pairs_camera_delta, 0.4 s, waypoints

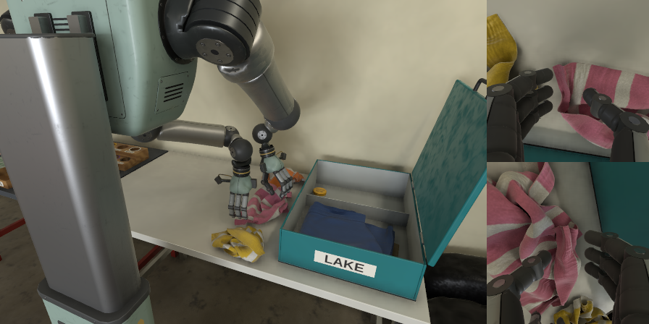R 135 114 1150, 27 94 20, 73 -7 -67, 41, tips 0 -30 145, 23 28 146, 0 29 147, -23 28 147. L -6 177 1076, 0 93 37, 28 -36 89, 37, tips 0 28 145, 23 -26 147, 0 -26 147, -23 -26 147. Base. Camera 648, -1 -91 -41

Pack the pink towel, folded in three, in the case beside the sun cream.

R: position x=+10 y=+23 z=+13 rotation rx=+7.1 ry=-10.7 rz=+7.6 grip=+5 thumb thumb_x=+0 thumb_y=-3 thumb_z=+0 index index_x=+0 index_y=+3 index_z=+0 middle middle_x=+0 middle_y=+3 middle_z=+0 ring ring_x=+0 ring_y=+3 ring_z=+0 | L: position x=-2 y=+7 z=+19 rotation rx=+0.2 ry=-3.8 rz=-1.5 grip=+6 thumb thumb_x=+0 thumb_y=+3 thumb_z=+0 index index_x=+0 index_y=-3 index_z=+0 middle middle_x=+0 middle_y=-4 middle_z=+0 ring ring_x=+0 ring_y=-4 ring_z=+0 | base forward=+0 left=+0 turn_left=+0.0
